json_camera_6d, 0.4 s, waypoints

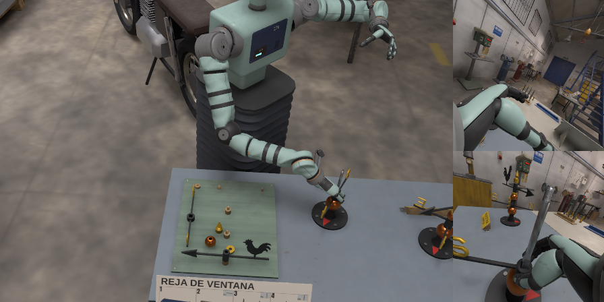R 393 159 1688, 37 43 83, 63 54 -56, 32, tips 13 17 104, 21 61 106, 6 62 105. L 499 -338 1563, -62 71 -34, -76 -44 47, 81, tips 13 10 103, 18 -89 104, 3 -89 105. Base. Camera 2124, 4 -73 -68
{"right": {"position": [0.393, 0.159, 1.688], "rotation": [0.688, -0.722, 0.070, 0.626, 0.542, -0.560], "gripper": 0.032, "thumb": [0.013, 0.017, 0.104], "index": [0.021, 0.061, 0.106], "middle": [0.006, 0.062, 0.105]}, "left": {"position": [0.499, -0.338, 1.563], "rotation": [-0.181, -0.551, -0.814, -0.762, -0.445, 0.470], "gripper": 0.081, "thumb": [0.013, 0.010, 0.103], "index": [0.018, -0.089, 0.104], "middle": [0.003, -0.089, 0.105]}, "base": [0.000, 0.000, 0.000]}

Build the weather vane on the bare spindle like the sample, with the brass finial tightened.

{"right": {"position": [0.366, 0.140, 1.651], "rotation": [0.710, -0.703, 0.052, 0.595, 0.559, -0.578], "gripper": 0.038, "thumb": [0.013, 0.015, 0.104], "index": [0.020, 0.064, 0.106], "middle": [0.006, 0.065, 0.105]}, "left": {"position": [0.499, -0.338, 1.563], "rotation": [-0.183, -0.551, -0.814, -0.762, -0.443, 0.471], "gripper": 0.081, "thumb": [0.013, 0.010, 0.103], "index": [0.018, -0.089, 0.104], "middle": [0.003, -0.089, 0.105]}, "base": [0.000, 0.000, 0.000]}
